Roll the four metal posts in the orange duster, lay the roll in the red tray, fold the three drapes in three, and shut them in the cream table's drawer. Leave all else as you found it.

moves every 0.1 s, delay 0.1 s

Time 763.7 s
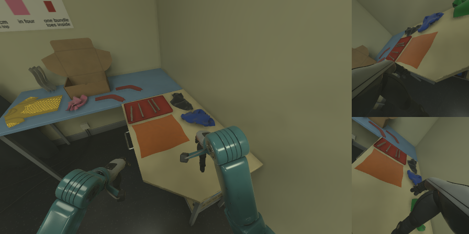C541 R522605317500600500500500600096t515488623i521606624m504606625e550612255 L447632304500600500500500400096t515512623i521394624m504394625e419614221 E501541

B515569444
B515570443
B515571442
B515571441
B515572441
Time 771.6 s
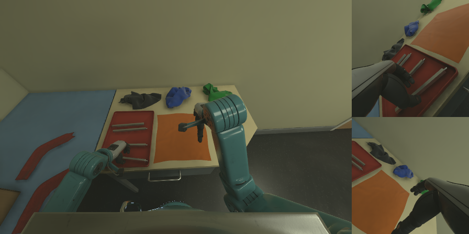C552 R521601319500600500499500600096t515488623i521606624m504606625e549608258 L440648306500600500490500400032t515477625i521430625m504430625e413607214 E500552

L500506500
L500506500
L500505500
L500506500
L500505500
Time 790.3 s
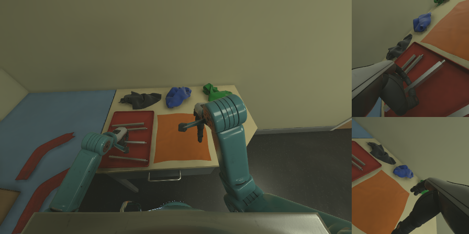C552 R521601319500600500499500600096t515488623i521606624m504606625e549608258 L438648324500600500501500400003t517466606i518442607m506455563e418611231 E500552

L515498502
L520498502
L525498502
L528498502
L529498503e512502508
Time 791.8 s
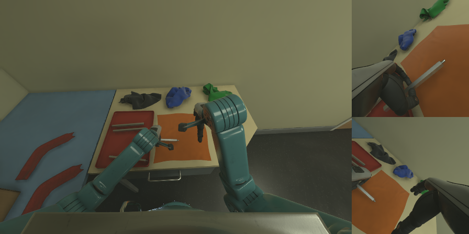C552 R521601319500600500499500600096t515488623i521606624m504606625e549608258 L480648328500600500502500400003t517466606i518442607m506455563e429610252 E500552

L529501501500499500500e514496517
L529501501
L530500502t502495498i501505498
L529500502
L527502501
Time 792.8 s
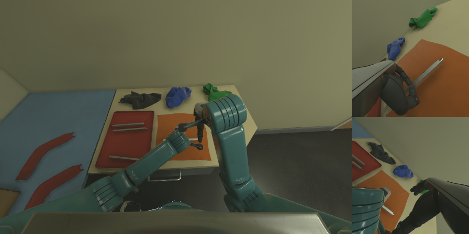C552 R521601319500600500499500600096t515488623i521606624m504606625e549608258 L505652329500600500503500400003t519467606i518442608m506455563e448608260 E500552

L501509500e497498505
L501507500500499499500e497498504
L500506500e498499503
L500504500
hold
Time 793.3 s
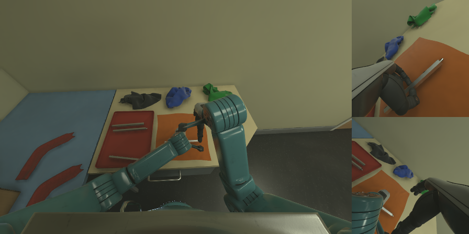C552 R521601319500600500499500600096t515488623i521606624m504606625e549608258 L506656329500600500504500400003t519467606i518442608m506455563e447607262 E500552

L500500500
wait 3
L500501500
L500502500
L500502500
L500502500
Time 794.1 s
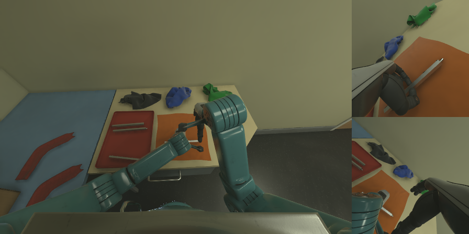C552 R521601319500600500499500600096t515488623i521606624m504606625e549608258 L506657329501600500504500400003t519467606i518442608m506455563e447607262 E500552

L500503500
L500503500
L500502500
L500502500
L499503500
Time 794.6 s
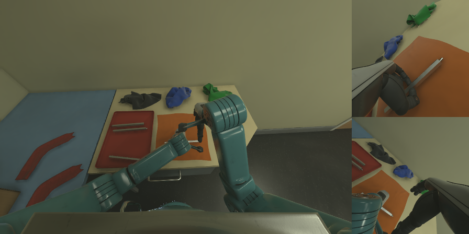C552 R521601319500600500499500600096t515488623i521606624m504606625e549608258 L506658330501600500504500400003t519466606i518442608m506455563e447607261 E500552

L500500500
hold
hold
hold
hold
hold
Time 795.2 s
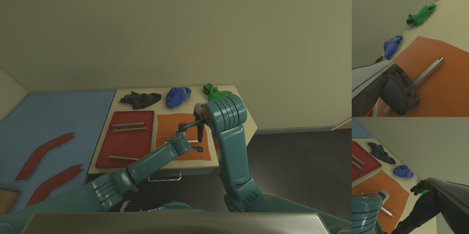C552 R521601319500600500499500600096t515488623i521606624m504606625e549608258 L506658330501600500504500400003t519466606i518442608m506455563e447607261 E500552

Lt500496498
Lt500498499i500502499
Lt500501500i500499500
hold
Lt500503501i500498500
Lt500503500i500498500
Lt499506500i499494500m500500501
Lt499506500i499492500m500501506
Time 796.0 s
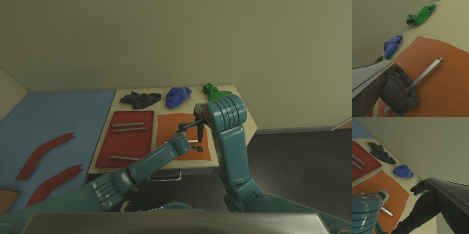C552 R521601319500600500499500600096t515488623i521606624m504606625e549608258 L506658329501600500504500400007t519470607i518439608m506455563e447607261 E500552

Lm500502507
Lt499502500m500502508
Lm500500506
Lm500499504
hold
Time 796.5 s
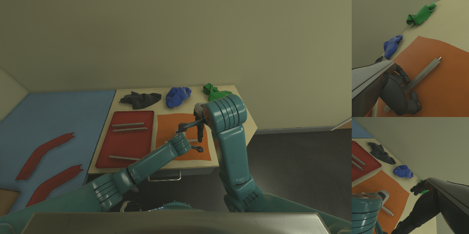C552 R521601319500600500499500600096t515488623i521606624m504606625e549608258 L506658329501600500504500400015t517475606i517432608m506457572e447607261 E500552

Lm500499501
Lm500500501
hold
L500498499
L499495499
L499490500
L499486500
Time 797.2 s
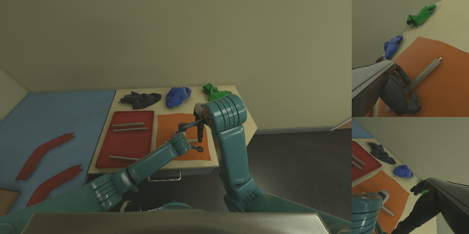C552 R521601319500600500499500600096t515488623i521606624m504606625e549608258 L506656329501600500504500400016t517475606i517432608m506457574e446607261 E500552

L499482500
L497480499
L491480498500501501500
L485483496
L478487494500502500500
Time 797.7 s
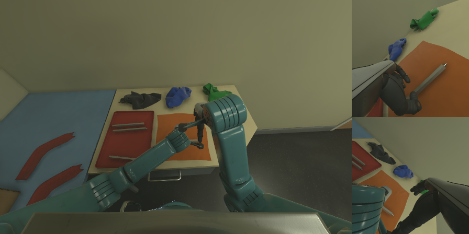C552 R521601319500600500499500600096t515488623i521606624m504606625e549608258 L503646329500600500503500400016t517475606i517431608m506457574e443607261 E500552

L473489492500502500500
L468491490500502500500
L467492490500502500500e466500492
L470493491500502501500
L474493493500502501500
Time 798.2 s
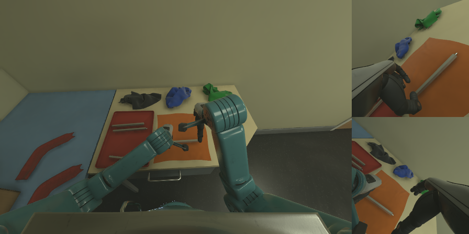C552 R521601319500600500499500600096t515488623i521606624m504606625e549608258 L486641323500600501499501400016t517475606i517431608m506457574e427608257 E500552

L481496494
L488498496499501500500
L494499499
L498499500
hold
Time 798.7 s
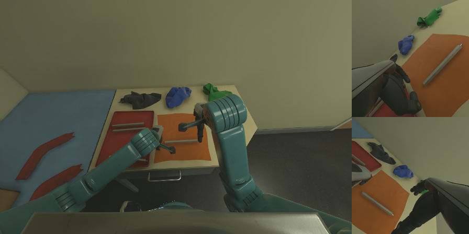C552 R521601319500600500499500600096t515488623i521606624m504606625e549608258 L480639321500600500497500400016t517475606i517431608m506457574e421607255 E500552

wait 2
Lt500502504i499497505m500500504
Lt501510513i499486514m499497520
Lt502522518i501472517m498476542
Lt498533513i504469511m498453545
Lt498527505i505481503m499441531
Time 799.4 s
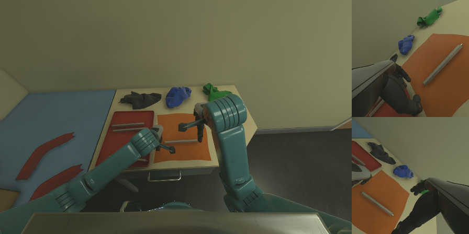C552 R521601319500600500499500600096t515488623i521606624m504606625e549608258 L480639321500600500498500400059t518495624i517404626m504438614e421607255 E500552

Lt497516499i504490499m500463511
Lt499507498m500479500
Lt499503499m500492499
hold
Lt500493501i500506501m500504500
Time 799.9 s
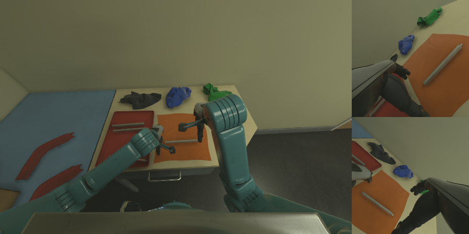C552 R521601319500600500499500600096t515488623i521606624m504606625e549608258 L480639321500600500498500400096t515512623i521394624m504396625e421607255 E500552

L498500499t500486501i500512501m500512500
L496500499t500484501i500515501m500512500
L492501497t500487500i500512500m500512500
L489501495500501500500t500487500i500512500m500512500
L485501494t500486500i500512500m500512500
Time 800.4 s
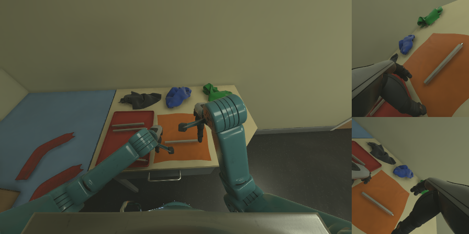C552 R521601319500600500499500600096t515488623i521606624m504606625e549608258 L478639320500600500497500400070t515495624i521411625m504409625e418607253 E500552

L483501494500501500500t500486500i500512500m500512500
L482501494t500489500i500512500m500512500
L482502494500501500500t500491500i500512500m500512500
L482502493t500491500i500508500m500512500
L482501493t500496500i500506500m500505500
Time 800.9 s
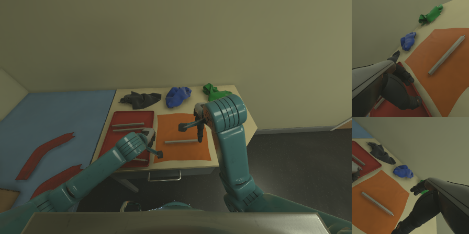C552 R521601319500600500499500600096t515488623i521606624m504606625e549608258 L469640317500600500495500400034t515478624i521430626m504428625e409605248 E500552

L483500493500501500500t500498500m500504500
L483502493t500501500m500501500
L482501494500501500500t500496499i500504499m500503499e481490493
L482502494t500499500i500501500m500501500
L482501494500501500500t500498500i500502500
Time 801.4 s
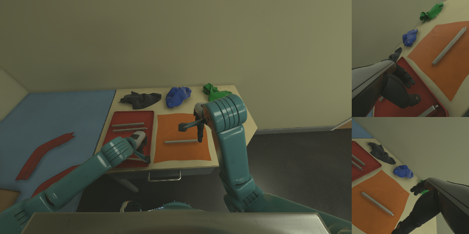C552 R521601319500600500499500600096t515488623i521606624m504606625e549608258 L459640313500600500494500400024t515473624i521435625m504434625e400601243 E500552

L482501493t500495499i500503499m500501500
L482501493500501500500t500499500i500500499m500501500
L483501493i500498500m499500500
L482502493m500499500
L482502494500501500500
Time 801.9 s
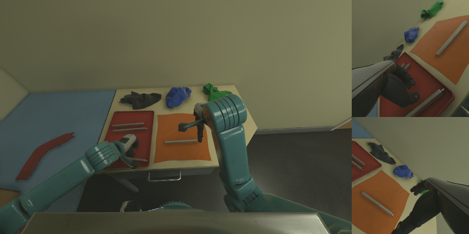C552 R521601319500600500499500600096t515488623i521606624m504606625e549608258 L450641310500600500492501400021t515471624i521435625m504435625e391595237 E500552

L483501494
L484502494
L487504495500501500500
L490506497
L494508498
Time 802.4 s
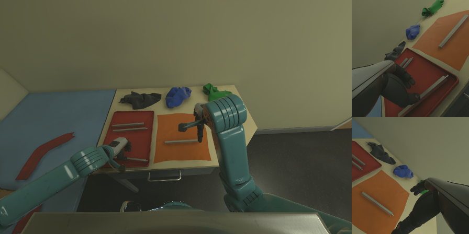C552 R521601319500600500499500600096t515488623i521606624m504606625e549608258 L442642307500600501491501400023t515472624i521434625m504434625e384589233 E500552

L497510499
L499510499
L500508500
L500506500
L500504500
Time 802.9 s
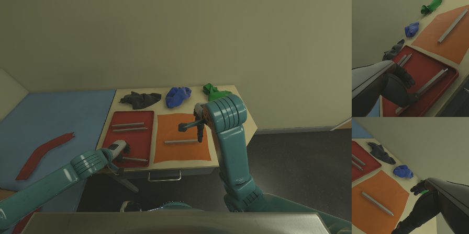C552 R521601319500600500499500600096t515488623i521606624m504606625e549608258 L441647306500600501491501400023t515472624i521434625m504434625e385590232 E500552

hold
hold
hold
L500501500
L500502500
L500504499
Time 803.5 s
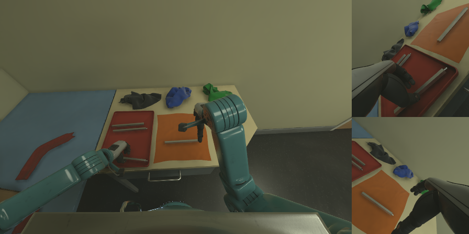C552 R521601319500600500499500600096t515488623i521606624m504606625e549608258 L441648306500600501491501400023t515472624i521434625m504434625e385590231 E500552

L500505499499500501500
L500506499
L500506500
L500506499
L500505499
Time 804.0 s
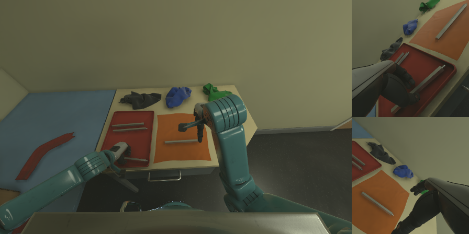C552 R521601319500600500499500600096t515488623i521606624m504606625e549608258 L441652306499600500491500400023t515472624i521434625m504434625e386591231 E500552

L500503500
L500502500
L500502500
L501503500
hold
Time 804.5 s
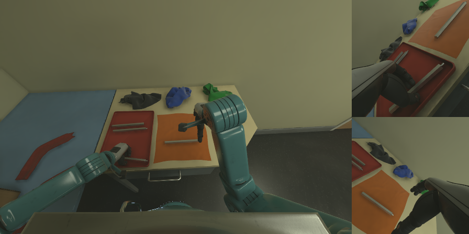C552 R521601319500600500499500600096t515488623i521606624m504606625e549608258 L441653306499600500491500400023t515472624i521434625m504434625e387592231 E500552

L500502501
L499503500
L500500500
hold
hold
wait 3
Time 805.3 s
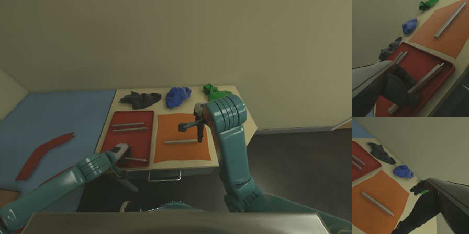C552 R521601319500600500499500600096t515488623i521606624m504606625e549608258 L441653306499600500491500400023t515472624i521435625m504434625e387592231 E500552

Lt500499500i500500501m500501500
Lt500496500i500504500m500505500
L499501500
Lt500496500i500506500m500505500
Lt500497500i500505500m500505500
Lt500497500i500505500m500505500
Lt500501500i500507500m499500500
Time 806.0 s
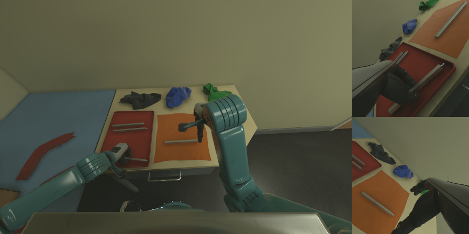C552 R521601319500600500499500600096t515488623i521606624m504606625e549608258 L441653306500600500491500400013t516468624i521440626m504440626e387592231 E500552

L500502499t500497499i500503499m500500499
Lt500492498i500504498m500501499
Lt501488497i499506497m501503499
hold
Li499507498m500504499
L500501500
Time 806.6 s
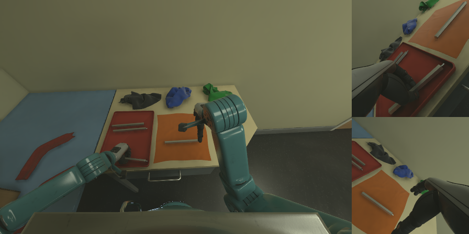C552 R521601319500600500499500600096t515488623i521606624m504606625e549608258 L441653306499600500491500400011t515467624i521441626m504441625e387592231 E500552

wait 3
L500502501
L500502503500499500500
L500501507
L500501510500498500500
L500501512
L500501512500498499500
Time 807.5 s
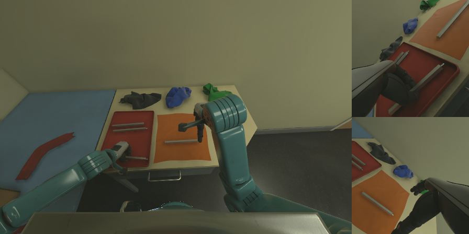C552 R521601319500600500499500600096t515488623i521606624m504606625e549608258 L441653309499600500493500400011t515467624i521442626m504441625e388593233 E500552

L500501512500498499500
L500501512500497500500
L499501512
L500501511500498500500
L500500510501498500500
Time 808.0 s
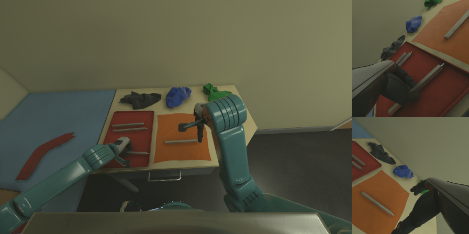C552 R521601319500600500499500600096t515488623i521606624m504606625e549608258 L441653315500600499497499400011t515467624i521442626m504441625e391595237 E500552

L500498508
L500496505500499500500
L500495503500499500500t501491497i500505498m500502499
L500495502500499500500t500496499i500502499
L500494502500499500500t500496499i500502499m500502499
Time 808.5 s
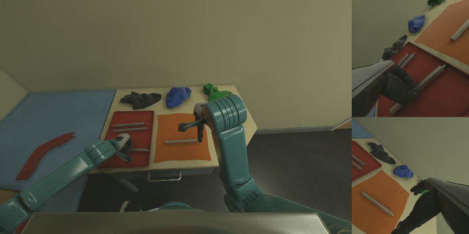C552 R521601319500600500499500600096t515488623i521606624m504606625e549608258 L441651318500600500499500400005t516463623i521444625m504443625e392596238 E500552

L500494502500499500500i500502500m500501500
L500495502500499500500i500502500
L500495501500499500500t500498499i500503499
L500496501t499501502i500501501m500503501
Lt499501502i500501501
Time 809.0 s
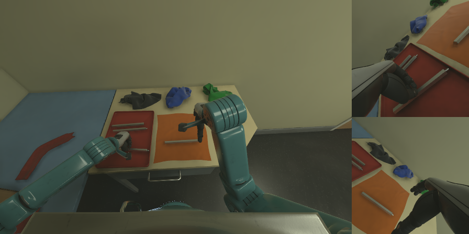C552 R521601319500600500499500600096t515488623i521606624m504606625e549608258 L441648319500600500501500400000t516460622i521447624m504444624e392596239 E500552

L500499500i500501502m500504501
Lt500496500i500503500m500504500
L500500500t500497500i500502500m500501500
Lt500500501i501497501m500501499
Lt499514503i500483503m501507490
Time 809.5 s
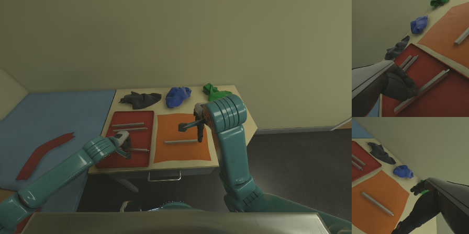C552 R521601319500600500499500600096t515488623i521606624m504606625e549608258 L441648319500600500501500400000t515460625i521448626m504449625e392596239 E500552

Lt499530503i498462502m502513471
Lt501540500i496460499m502509457
Lt501541496i496463496m501502463
Lt501526496i496478495
Lt500515496
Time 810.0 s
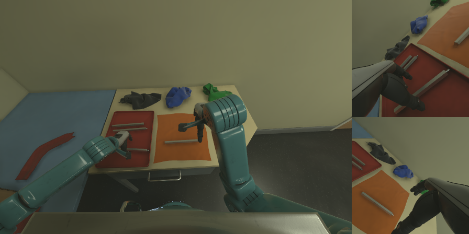C552 R521601319500600500499500600096t515488623i521606624m504606625e549608258 L441648319500600500501500400057t515503626i518402626m506459580e392596239 E500552

Li498495498m500498497
Lt500498500i499501500m500498497
Lt500492501i500507501
Lt500487501i500512501
L500501500t500487498i500510500
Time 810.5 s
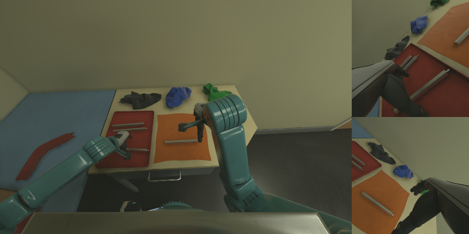C552 R521601319500600500499500600096t515488623i521606624m504606625e549608258 L441648319500600500501500400062t515506624i515402626m506457574e392596239 E500552

L500501500500501500500t500487492
L499501499t500487485i500507491
L499501499500501500500t500489485i500510484
L499502499500501500500t501490489i501510483
L499502499500501500500t501488495i501509489
